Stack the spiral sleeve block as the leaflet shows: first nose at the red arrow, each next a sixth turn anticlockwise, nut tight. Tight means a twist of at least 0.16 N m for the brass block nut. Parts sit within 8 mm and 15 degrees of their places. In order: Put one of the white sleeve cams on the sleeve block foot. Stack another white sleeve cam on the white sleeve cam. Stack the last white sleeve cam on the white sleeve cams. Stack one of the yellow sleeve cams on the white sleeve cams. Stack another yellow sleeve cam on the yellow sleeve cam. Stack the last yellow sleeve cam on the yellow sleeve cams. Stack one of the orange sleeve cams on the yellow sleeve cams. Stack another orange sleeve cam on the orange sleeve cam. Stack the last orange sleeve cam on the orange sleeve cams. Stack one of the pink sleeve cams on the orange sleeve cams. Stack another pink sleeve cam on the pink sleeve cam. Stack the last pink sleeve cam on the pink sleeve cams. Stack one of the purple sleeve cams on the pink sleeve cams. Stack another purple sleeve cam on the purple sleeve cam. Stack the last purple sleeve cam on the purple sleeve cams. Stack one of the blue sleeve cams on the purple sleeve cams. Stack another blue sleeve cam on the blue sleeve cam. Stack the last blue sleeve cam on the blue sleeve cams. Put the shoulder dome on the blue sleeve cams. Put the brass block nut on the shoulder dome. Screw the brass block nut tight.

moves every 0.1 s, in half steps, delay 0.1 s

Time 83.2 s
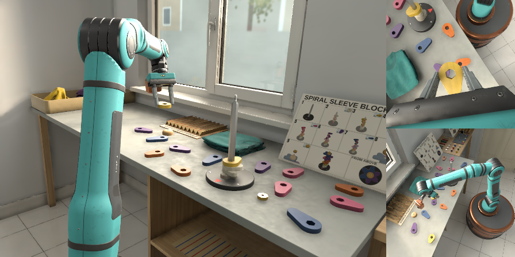C516 R476563553517591462409500459055

R615424383500510500500
R614424381499510498500
R614424381499508498500
R614424381499508498500
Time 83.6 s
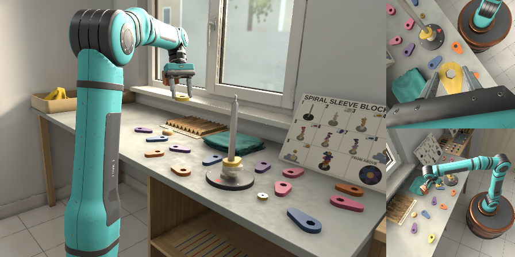C516 R494552534515591461407499464055

R616424380499508498500
R617426382499510498500
R616428380499510498500
R616432380499510498500
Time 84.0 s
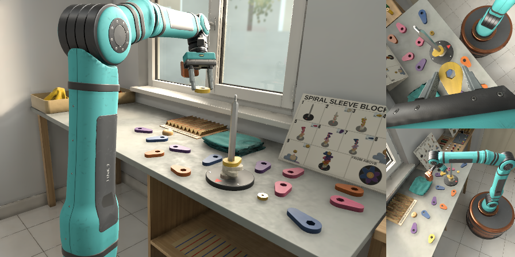C516 R515539513512591460405499469055

R615446383499508498500
R608464388499508498500
R586494413
R561516439499504498500
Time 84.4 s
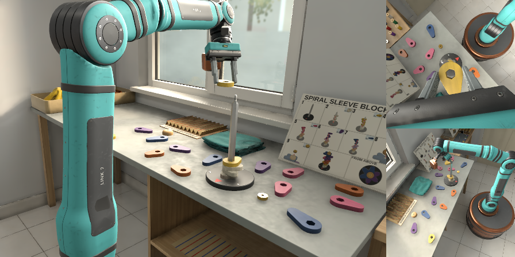C516 R531532497511591460404500474055

R533522466
R515514485500502500500
hold
hold
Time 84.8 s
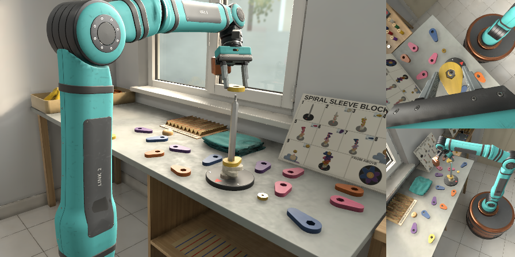C516 R537535491510591459403500475055

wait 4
R497498499
hold
hold
R497522499
R499544498500498500500
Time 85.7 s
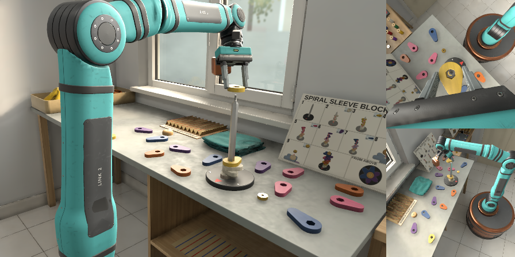C516 R537536491510591459403500475055

R499558498
R499556498
R499548498
R497544497500500500500
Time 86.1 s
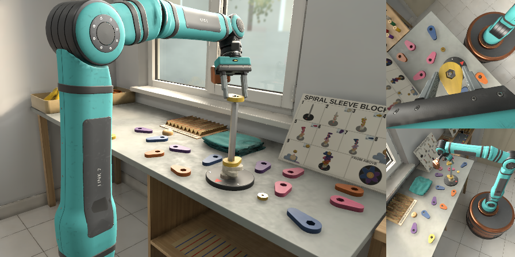C516 R537544491510591459403500475055

R499548498497500499500
R497558499492500497500
R497580499481500495500
R497600499470500491500
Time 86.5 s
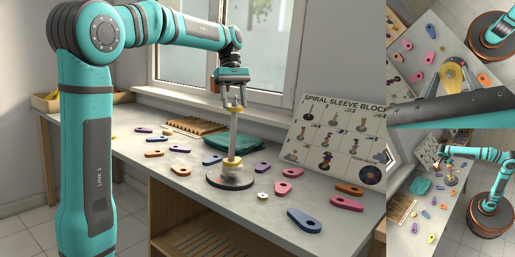C516 R537555491512589455403500475055

R497618499457500490500
R497630499451500488500
R497636499461500491500
R497636499
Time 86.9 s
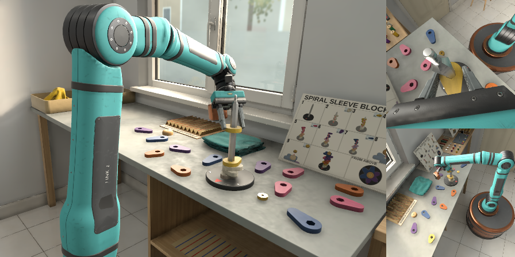C516 R537575491517574435403500475055

R497620499497500499500
R497602499510500502500
R499574498512500503500
R499550498510500502500
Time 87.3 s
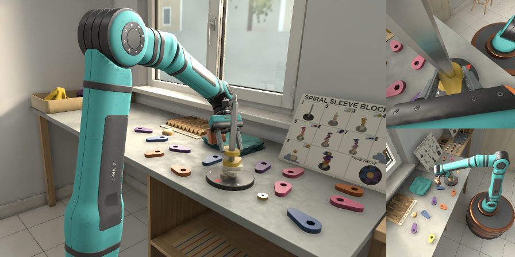C516 R537592491517574435403500475055

hold
R497510499
hold
hold
R497502499503500501518
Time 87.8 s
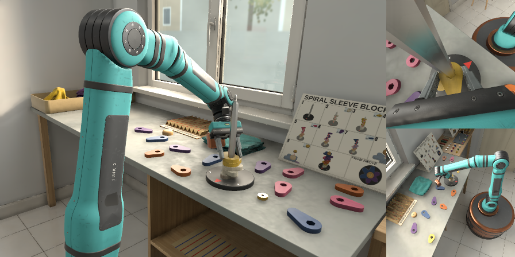C516 R537596491517575437403500475055

hold
hold
hold
R497488508
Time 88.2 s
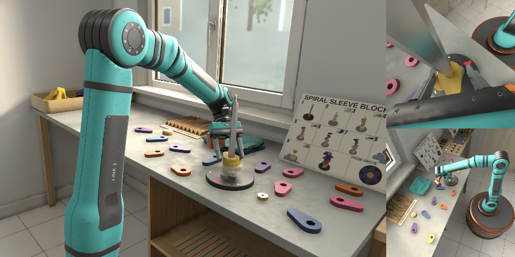C516 R536597491516576437403500475073

R491472525500502500500
R472456551500512500500
R445448580503526501500
R416452599504544500500
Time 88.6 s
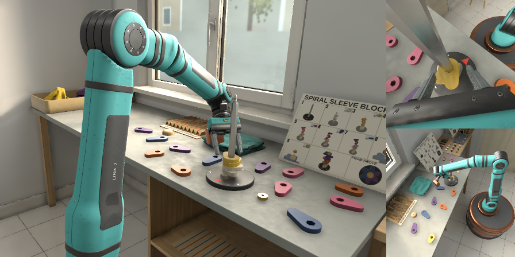C516 R534592496514576437403500478073

R388464609507558501500
R371478610507570501500
R358488609509576501500
R354494606508580499500
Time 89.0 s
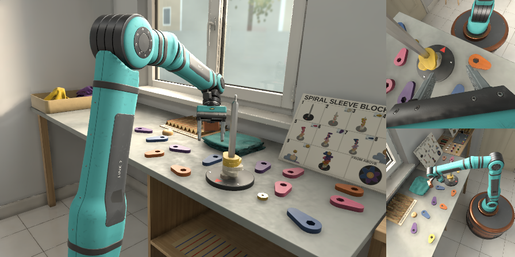C516 R514587516491579439401500514073

R350496606508582499500
R349498604508584499500
R349500604507584497500
R349500604507584497500
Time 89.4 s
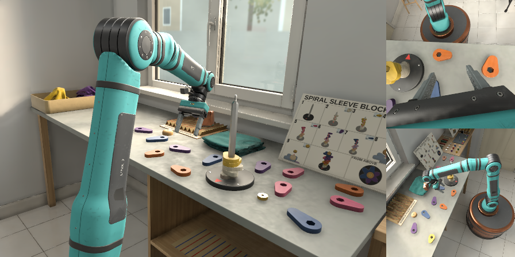C516 R493587531471582450414501551073

R349502604507584495500
R351502604507584495500
R351502604507584495500
R353500603507582495500
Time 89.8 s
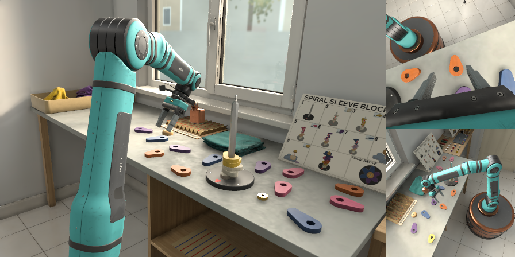C516 R466588550454585473450501587073

R354500602506582493500
R354502602504582494500
R356502601503582492500
R356504601501582493500
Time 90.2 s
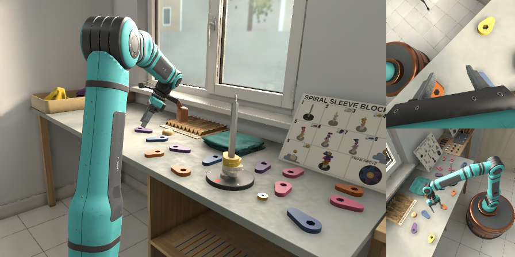C516 R443589567451587496493501600073

R358506600501580493500
R360510600501580493500
R362516599501578493500
R369530591499574494500
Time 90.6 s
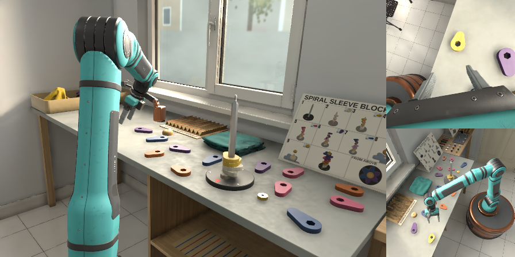C516 R421591584458590516536501593073

R384550580500566496500
R411564562499550498500
R444568537499532498500
R473554518
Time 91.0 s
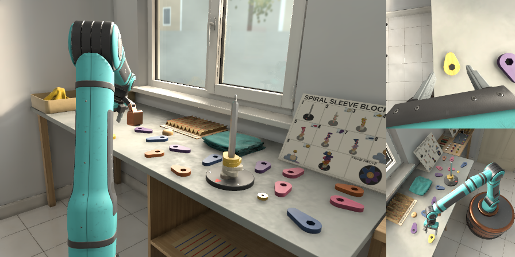C516 R406598594466591526561500579073

R491532504502506499500
hold
hold
hold
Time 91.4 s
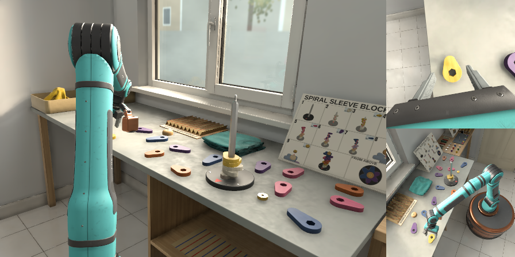C516 R404604596468591528565500576073

hold
R502516499
R502536499
R502550499
R501552497
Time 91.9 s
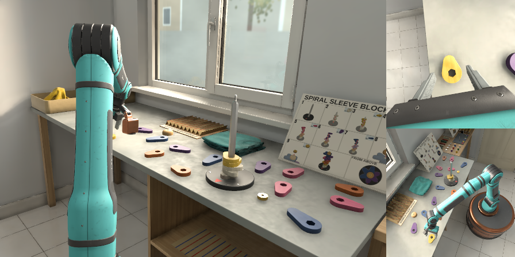C516 R404609596468591528565500576073

R501538497
R498524496500500500476
R498512496
hold
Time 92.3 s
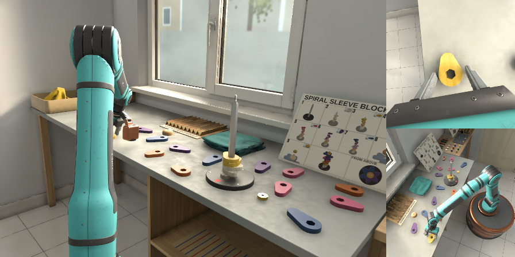C516 R404614596468591527565500576057

hold
R499498498
R499484498
R503462497
R516430487
R535404470500496500500
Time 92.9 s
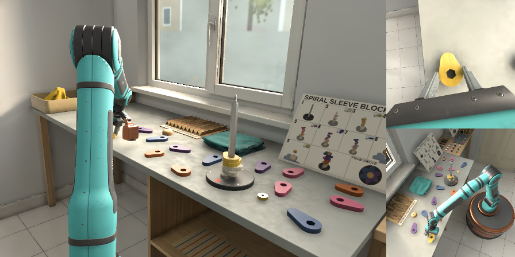C516 R404612596468591527565500576055

R563394449500494500500
R586394432500490500500
R605402420500488500500
R612410412499488498500
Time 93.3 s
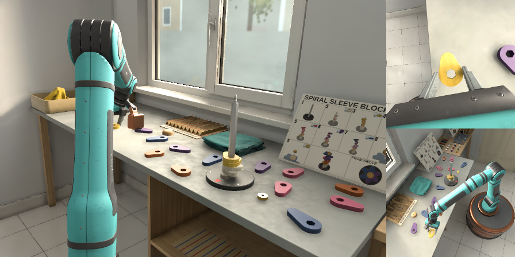C516 R414596588467591526562500578055

R615416409499488498500
R619422407499488498500
R621424407499486498500
R623426406499486498500
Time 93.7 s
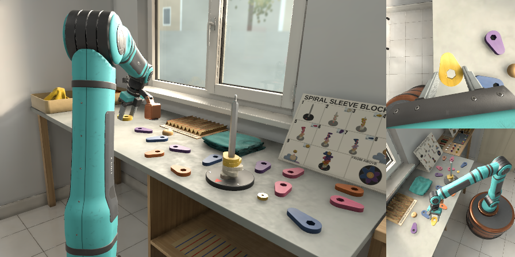C516 R430584576466591524557500582055

R622426404499486498500
R622426404499486498500
R622426404499486498500
R622426404499486498500
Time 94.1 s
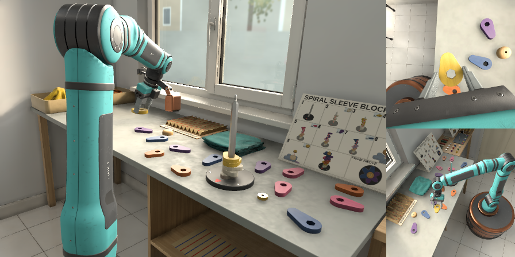C516 R450572561464591521551500586055

R624428403497486499500
R624428403497488499500
R625428405499488498500
R624428403499488498500
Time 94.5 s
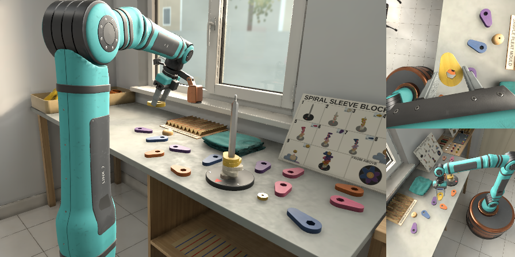C516 R470561546463591518544500590055

R624428403499486498500
R623428401499488498500
R623432401500488500500
R623432401500490500500
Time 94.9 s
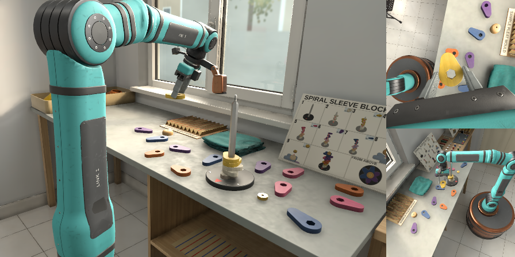C516 R489549531462591516537499593055

R622436399498490501500
R621438398498490501500
R621442396498492501500
R622448395500492500500
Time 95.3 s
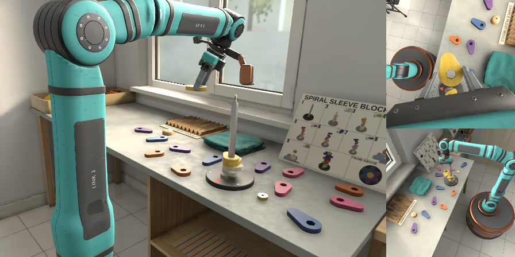C516 R509539515461591514532500595055

R620460398501492502500
R609480405
R586504426498494501500
R557524449
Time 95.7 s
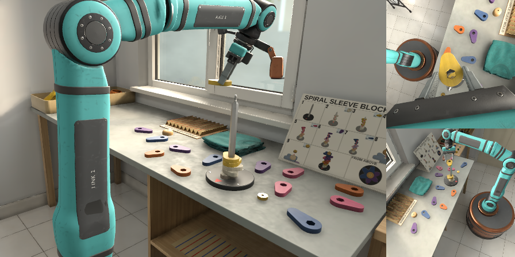C516 R530532497459591513528499596055

R530524474
R512516488
R504504494500500500500
hold
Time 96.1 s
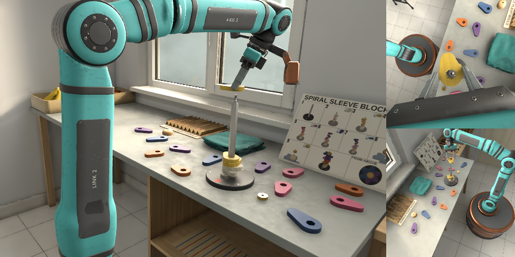C516 R536536492459591511527500596055

hold
hold
R498522501
R497544499
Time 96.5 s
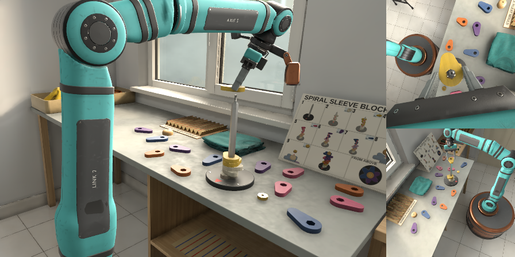C516 R536536492459591511527500596055

R497558499
R497556499
R497548499
R497544499
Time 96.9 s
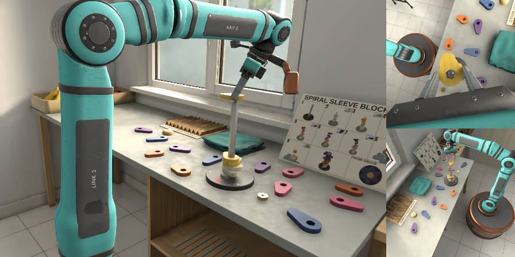C516 R536545492459590511527500596055

R497552499502500504500
R497570499503500512500
R497598499507500527500
R497622499511500541500
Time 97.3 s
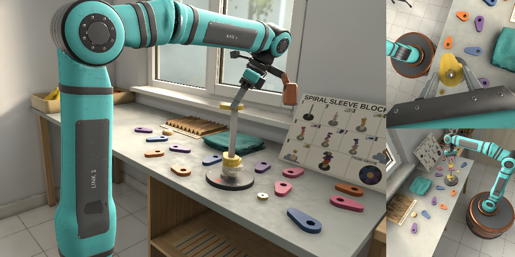C516 R536554492456589512527500596055

R497644499513500546500
R499654498512502543500
R497644499
R497622499503502507500
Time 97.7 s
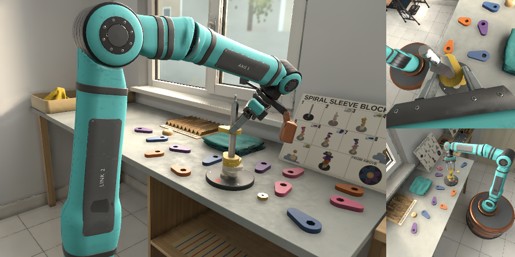C516 R536574492438577517527500596055

R497590499499500494500
R497560499498500490500
R497532499
hold
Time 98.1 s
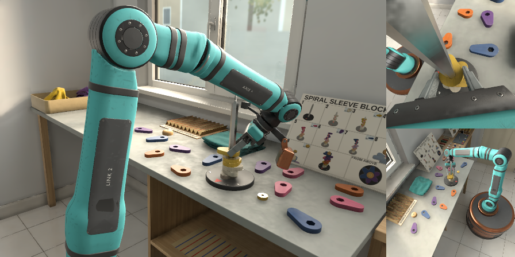C516 R536592492437575518527500596055

hold
hold
R498500501499500498518
R502498499
R519482494499496498500
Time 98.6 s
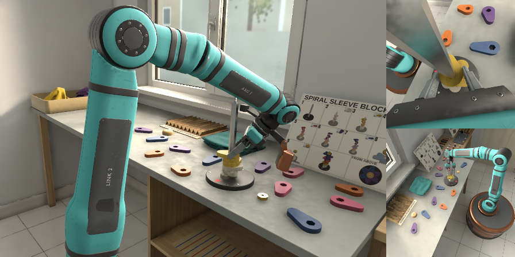C516 R536593492437576518527500596072

R543462488499488498500
R583454480500464496500
R615460474499436494500
R641474470501408491500
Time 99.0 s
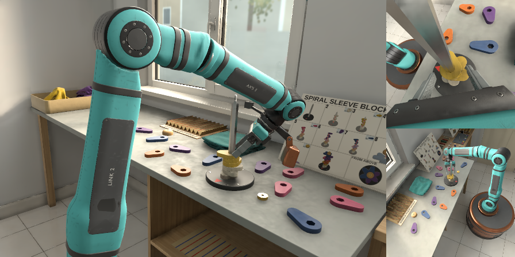C516 R544588490437577511517500599073

R651490467500390489500
R653500467502380488500
R652506469504376489500
R650508470507374491500
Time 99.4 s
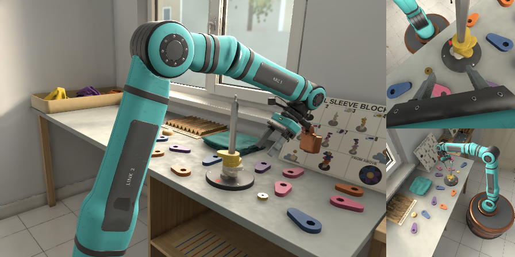C516 R568587485446581476459499591073

R651508472507374491500
R652508469509374492500
R653508471510374493500
R653510471511372495500
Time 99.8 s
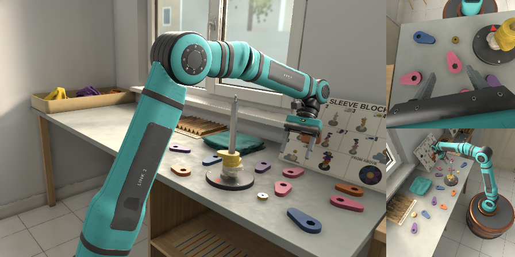C516 R592589480476585453410499544073

R654512473512372497500
R652514474512372497500
R650520474511376500500
R640536477512384502500
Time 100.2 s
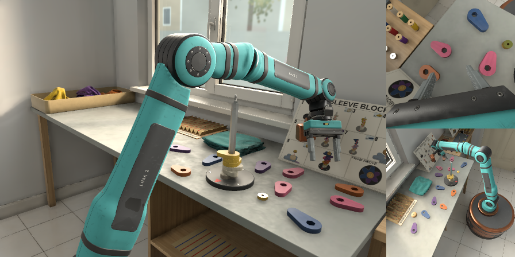C516 R614591477506588453401498484073

R624552479510398502500
R588562486507426501500
R549562492504456498500
R518544497
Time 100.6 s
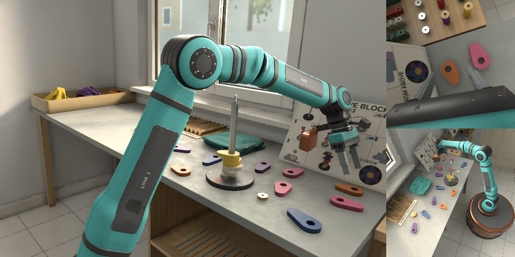C516 R635598473528591468426499432073

hold
R500506500500498500500
hold
R498498501
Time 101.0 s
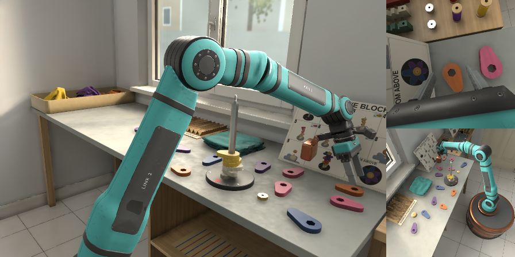C516 R638604473531591471433500426073

hold
R497506499
R497526499500504500500
R497542499
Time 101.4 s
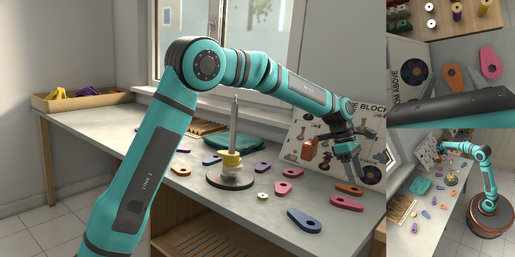C516 R638605473531591471432499426073

R498550501500504500500
R498544501
R498532501
R497518499500500500476
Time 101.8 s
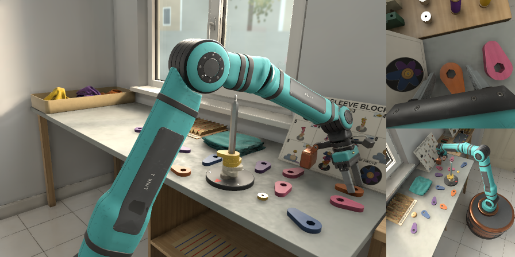C516 R638613473530591470431499428073

R497508499
hold
hold
R498490501
R498474501
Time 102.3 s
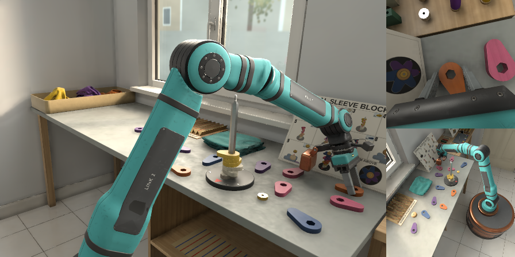C516 R638614473530591470431499428055

R490446502502496499500
R475414502502490499500
R452388505503478501500
R427372508503466503500
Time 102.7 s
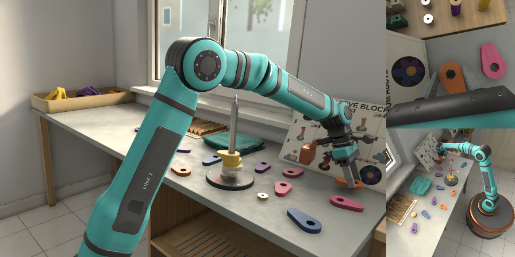C516 R635604473531591473435500424055

R408370509502456506500
R393372509502448506500
R385376510503444507500
R381378512503442507500
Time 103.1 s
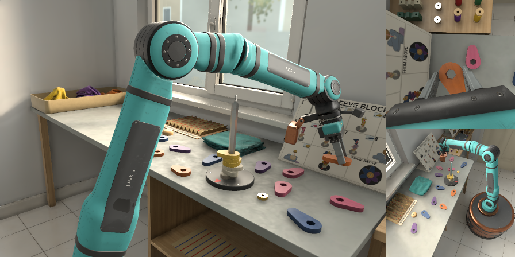C516 R619583475535592483457499410055

R377380514503442507500
R376382514502442506500
R372384516502444504500
R369388519502444504500
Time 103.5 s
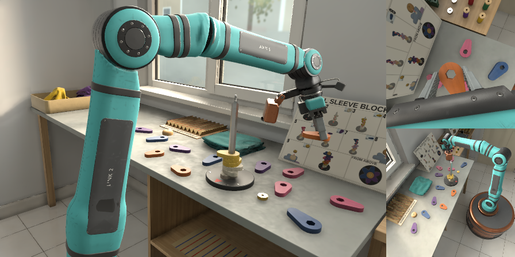C516 R602567477535593494485500401055

R366392523499446503500
R363398526500448500500
R360404530499452498500
R357410533500454496500
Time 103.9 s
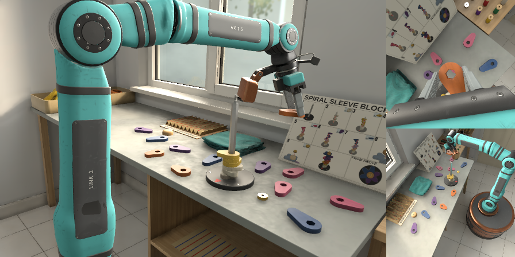C516 R578548481535594506518499402055

R355416537502458495500
R353422537504458494500
R353434537504460494500
R357452538506462493500
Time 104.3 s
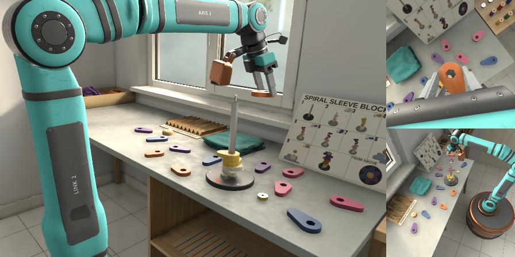C516 R555535487536592515541499409055

R378480535504468494500
R411508525505478496500
R446522517504486498500
R473520507
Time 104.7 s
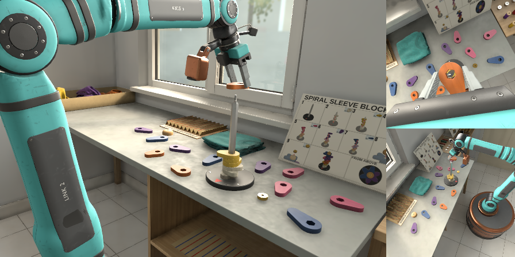C516 R538534492536591522554500416055

hold
hold
hold
hold
R499520498
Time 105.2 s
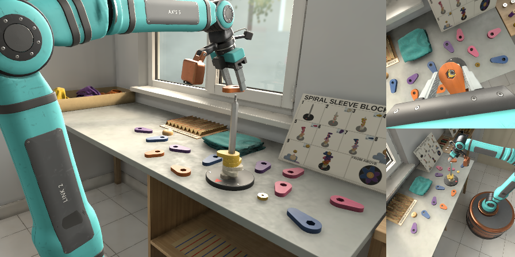C516 R537536492535591523555500417055

R500544500
R500558500
R499556498
R499548498
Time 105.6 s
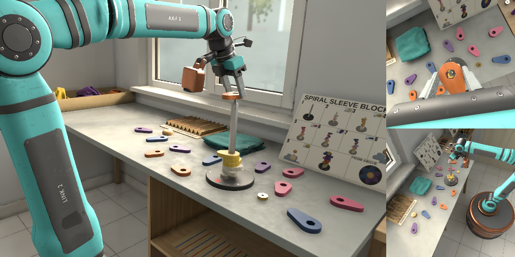C516 R537542493535591523555500416055

R498544496
R499550498502500495500
R497566499507500491500
R497588499515500478500
